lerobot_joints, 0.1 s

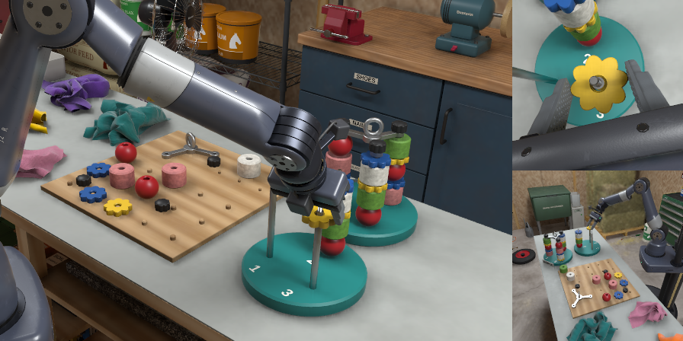R joints 29 35 80 41 54 -85, 589 -158 182, 50 33 -80, 56 -83 0, 57. Torso joints 521. Base. Camera 49 -909 719, 43 78 -45, 88 -47 4
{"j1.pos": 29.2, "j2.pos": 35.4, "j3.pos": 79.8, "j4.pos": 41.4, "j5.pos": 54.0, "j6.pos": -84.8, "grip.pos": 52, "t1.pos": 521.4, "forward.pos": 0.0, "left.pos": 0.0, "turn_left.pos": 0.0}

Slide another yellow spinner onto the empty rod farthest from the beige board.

{"j1.pos": 29.2, "j2.pos": 39.3, "j3.pos": 82.4, "j4.pos": 44.9, "j5.pos": 49.2, "j6.pos": -90.4, "grip.pos": 43, "t1.pos": 521.4, "forward.pos": -0.1, "left.pos": 0.1, "turn_left.pos": 0.0}
